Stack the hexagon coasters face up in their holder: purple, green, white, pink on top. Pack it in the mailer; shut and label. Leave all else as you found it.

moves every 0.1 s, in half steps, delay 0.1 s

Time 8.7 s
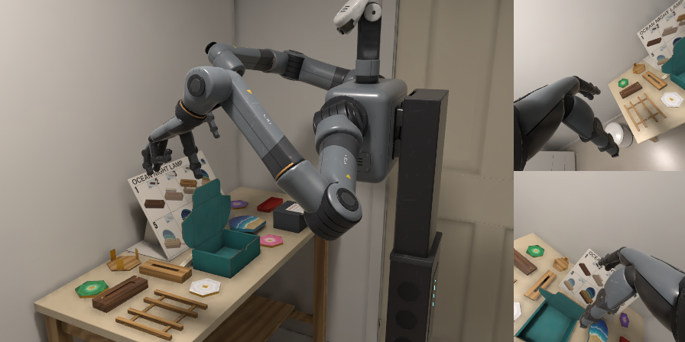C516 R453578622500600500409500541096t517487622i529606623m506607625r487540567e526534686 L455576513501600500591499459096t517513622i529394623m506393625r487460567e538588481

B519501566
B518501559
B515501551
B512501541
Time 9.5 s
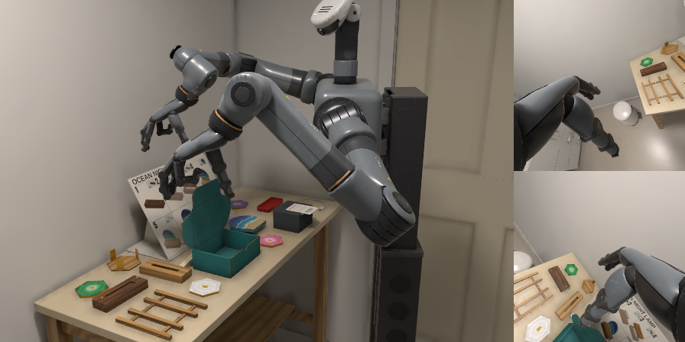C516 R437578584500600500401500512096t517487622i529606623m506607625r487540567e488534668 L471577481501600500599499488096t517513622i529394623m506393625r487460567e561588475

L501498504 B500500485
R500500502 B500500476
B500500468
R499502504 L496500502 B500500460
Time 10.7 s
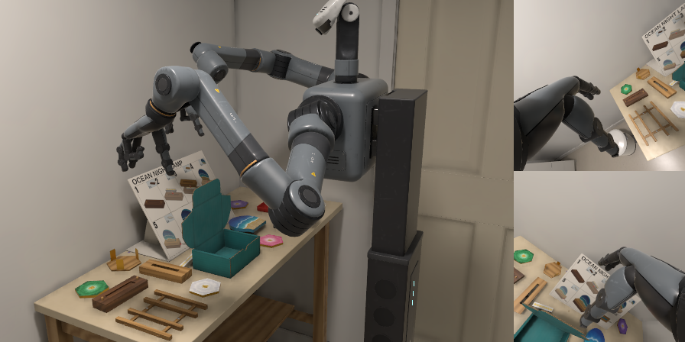C516 R444578637500600500413500549096t517487622i529606623m506607625r487540567e523535695 L435576529501600500587499451096t517513622i529394623m506393625r487460567e516588489

B500500419
B500500419
B500500419
B500500420
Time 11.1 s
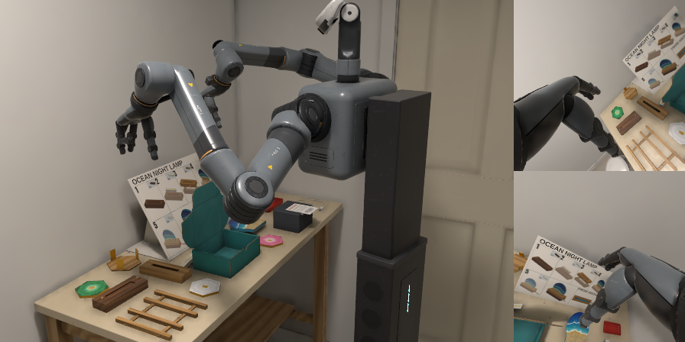C516 R458578668500600500427500569096t517487622i529606623m506607625r487540567e549535704 L423576565501600500572499431096t517513622i529394623m506393625r487460567e492587506

B500500423
B500500427
B500500432
B500500437
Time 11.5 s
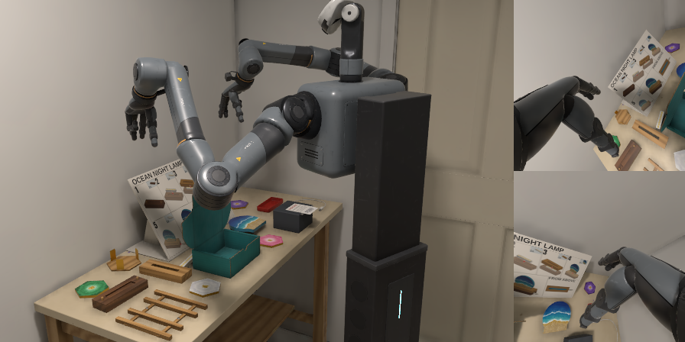C516 R479578693500600500446500584096t517487622i529606624m506607625r487540567e576535706 L421576601501600500554499416096t517513622i529394623m506393625r487460567e473587527

B500500442
B500500448
B500500456
L500500498 B500500463
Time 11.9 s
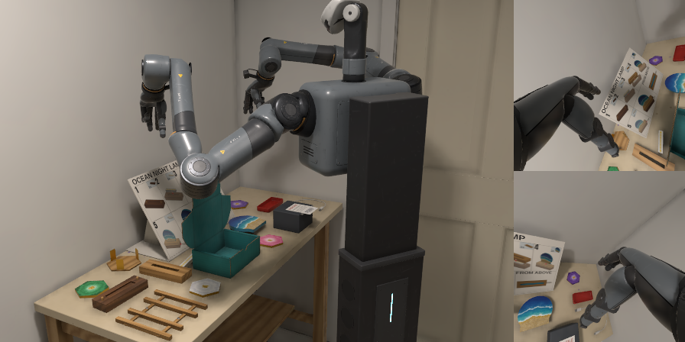C516 R498578708500600500461500592096t517487622i529606623m506607625r487540567e596535704 L424576628500600499538499407096t517513622i529394623m506393625r487460567e463587546

R498500498 B500500471
L499500496 B500500480
B500500490
R498498496
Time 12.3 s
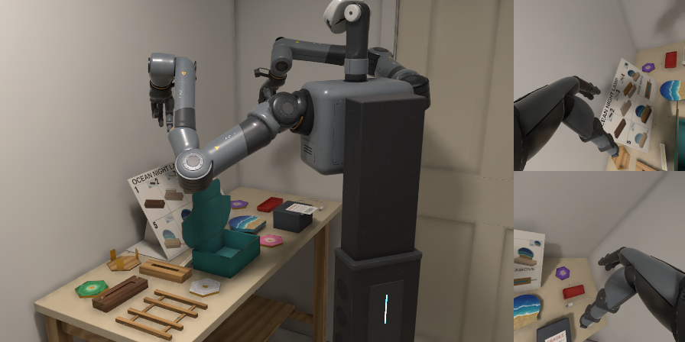C516 R509578714500600500470500595096t517487622i529606624m506607625r487540567e606535701 L428576641500600499529499404096t517513622i529394623m506393625r487460567e459588556

hold
L500500498
hold
hold
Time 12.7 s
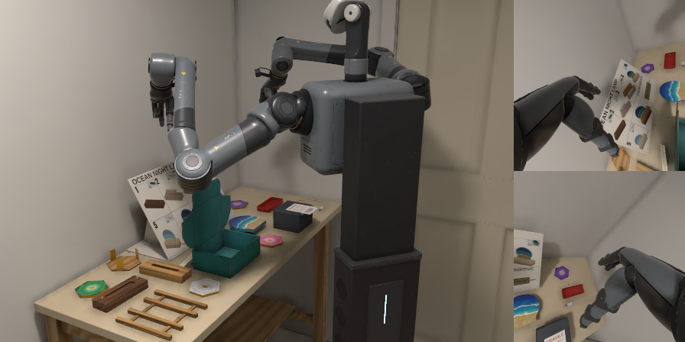C516 R509578714500600500471500596096t517487622i529606623m506607625r487540567e606534701 L428576641500600500529499404096t517513622i529394623m506393625r487460567e459588557

L504504518
L505512538500502500500
L506518564500504502500
L511524585500504502500
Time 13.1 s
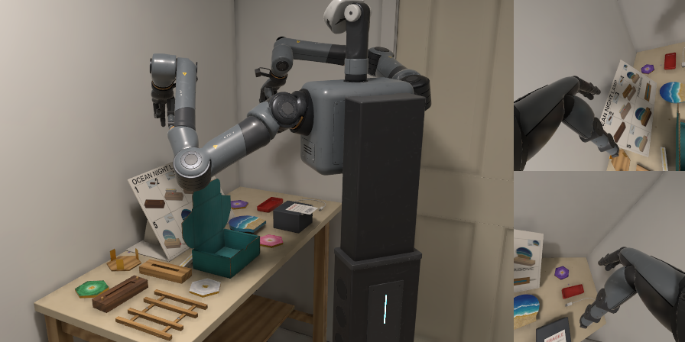C516 R509577714500600500471500596096t517487622i529606623m506607625r487540567e606534701 L429578645501600499528499404096t517513622i529394623m506393625r487460567e457587558

L514526597502504502500
L517524603502504502500
L519524604502504502500
L519522604502506502500
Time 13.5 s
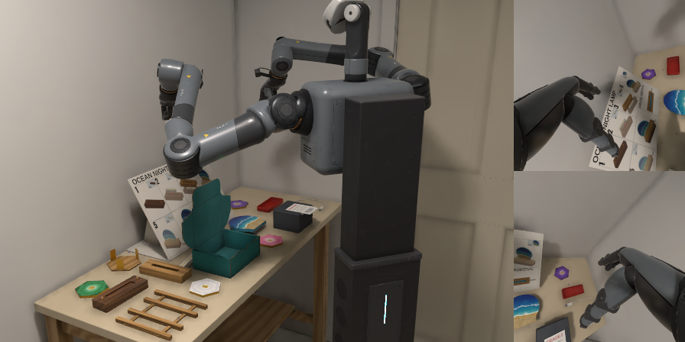C516 R509578714500600500471500596096t517487622i529606623m506607625r487540567e606534701 L432583665500600499525499403096t517513622i529394623m506393625r487460567e450579566

L523522606
L523522604504504501500
L525522602504504501500
L525524602504504499500
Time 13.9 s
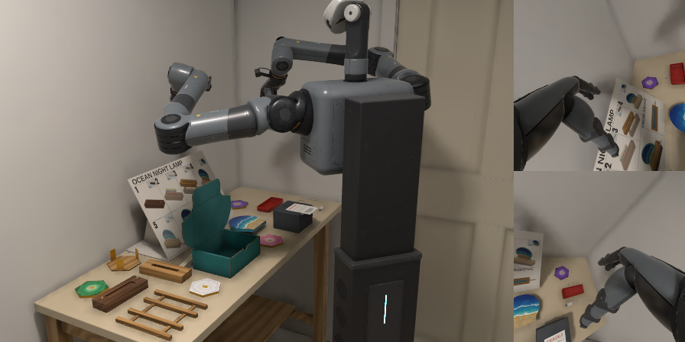C516 R509578714500600500471499596096t517487622i529606623m506607625r487540567e606534701 L436589688499600499522499402096t517513622i529394623m506393625r487460567e443566579

L525524602e490512594
L527528601504504501500e499546601
L531534601
L535536598502504502500
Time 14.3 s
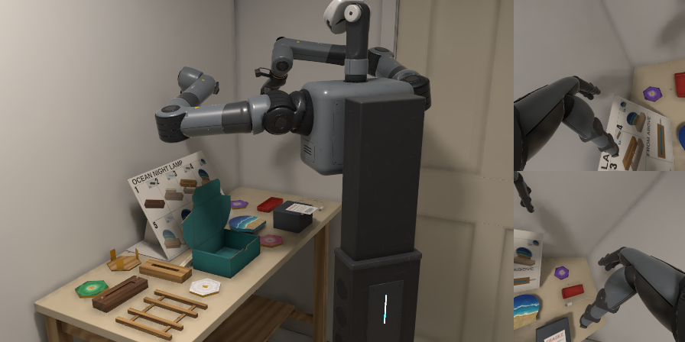C516 R509578714500600500471499596096t517487622i529606623m506607625r487540567e606535701 L441595710499600499519500402096t517513622i529394623m506393625r487460567e441567598

L538540594502504502500
L540548590504504501500
L541556584504504501500
L540564578502504502500
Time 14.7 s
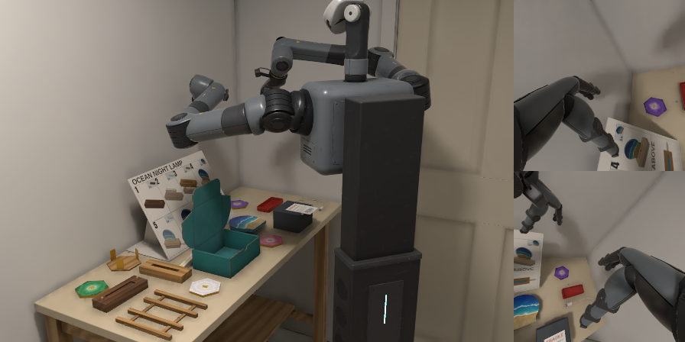C516 R509578714500600500471500596096t517487622i529606624m506607625r487540567e606534701 L448604730498600500516500401096t517513622i529394623m506393625r487460567e446576619

L541572569502504502500
L542580559502504500500
L542588549502506500500
L541592539502506502500
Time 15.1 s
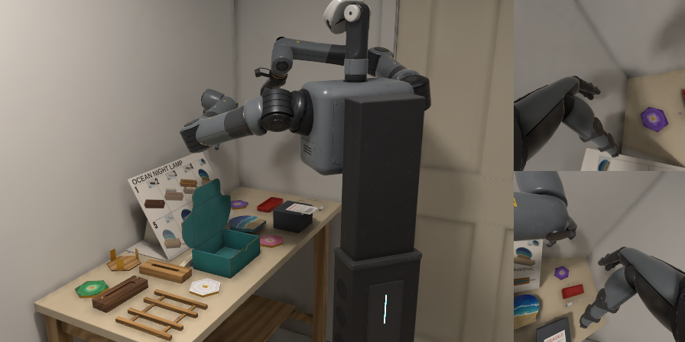C516 R509578714500600500471500596096t517487622i529606623m506607625r487540567e606534701 L457620745498600500513500401096t517513622i529394623m506393625r487460567e454583632

L538596529
L537600520502502502500
L538604513
L535602510502504500500
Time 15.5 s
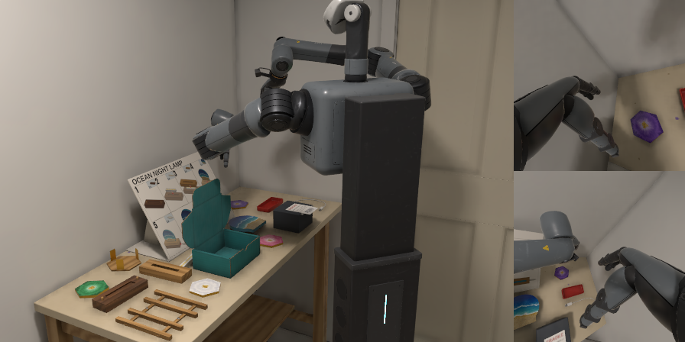C516 R509578714500600500471500596096t517487622i529606623m506607625r487540567e606534701 L465641752497600501510501401096t517513622i529394623m506393625r487460567e462591638

L533598504
L530592500
L522568501
L514544500
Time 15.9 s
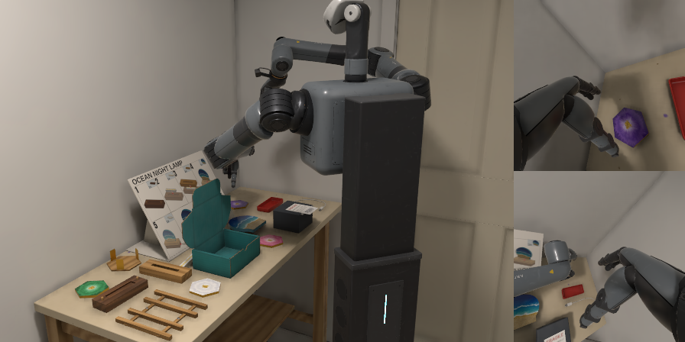C516 R509578714500600500471500596096t517487622i529606624m506607625r487540567e606535701 L472662753497600501509501400096t517513622i529394623m506393625r487460567e471599640

L508522499e506502503
hold
hold
hold
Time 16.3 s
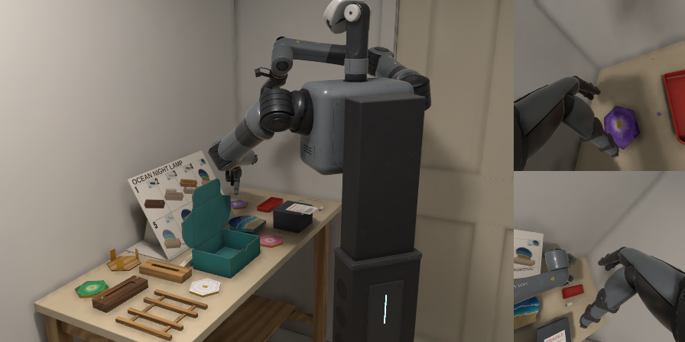C516 R509578714500600500471500596096t517487622i529606623m506607625r487540567e606534701 L474668753497600502509502400096t517513622i529394623m506393625r487460567e473600641

hold
L497516494500502500500
L497536488500506500500
L494550487500508500500
